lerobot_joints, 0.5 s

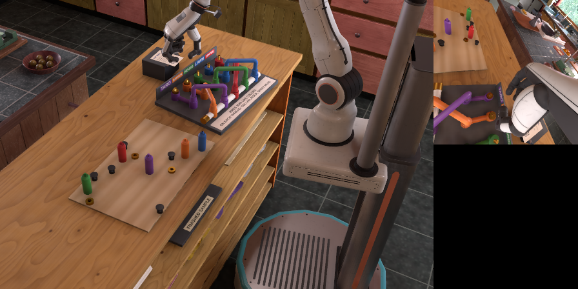R joints 30 27 92 19 64 -100, 628 -206 169, -11 -3 -99, 83 55 -11, 19, tips 24 38 155, 24 95 157, 9 62 105, -14 57 94, -30 56 84. Torso joints 575. Base. Camera 160 1437 1234, 15 -74 -65, -97 -23 5
{"j1.pos": 30.3, "j2.pos": 26.7, "j3.pos": 91.7, "j4.pos": 18.6, "j5.pos": 63.5, "j6.pos": -99.6, "grip.pos": 14, "thumb_x.pos": 24.2, "thumb_y.pos": 38.4, "thumb_z.pos": 154.9, "index_x.pos": 24.1, "index_y.pos": 94.8, "index_z.pos": 156.8, "middle_x.pos": 9.3, "middle_y.pos": 61.9, "middle_z.pos": 104.9, "ring_x.pos": -13.9, "ring_y.pos": 57.2, "ring_z.pos": 93.8, "little_x.pos": -30.1, "little_y.pos": 55.8, "little_z.pos": 84.4, "t1.pos": 574.8, "forward.pos": 0.0, "left.pos": 0.0, "turn_left.pos": 0.0}

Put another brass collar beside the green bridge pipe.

{"j1.pos": 18.5, "j2.pos": 25.4, "j3.pos": 94.6, "j4.pos": 3.7, "j5.pos": 52.5, "j6.pos": -59.9, "grip.pos": 14, "thumb_x.pos": 24.3, "thumb_y.pos": 38.7, "thumb_z.pos": 154.9, "index_x.pos": 24.1, "index_y.pos": 94.9, "index_z.pos": 156.8, "middle_x.pos": 9.3, "middle_y.pos": 62.0, "middle_z.pos": 105.0, "ring_x.pos": -14.0, "ring_y.pos": 57.3, "ring_z.pos": 94.0, "little_x.pos": -30.5, "little_y.pos": 55.8, "little_z.pos": 84.0, "t1.pos": 574.8, "forward.pos": -0.2, "left.pos": 0.0, "turn_left.pos": 0.0}
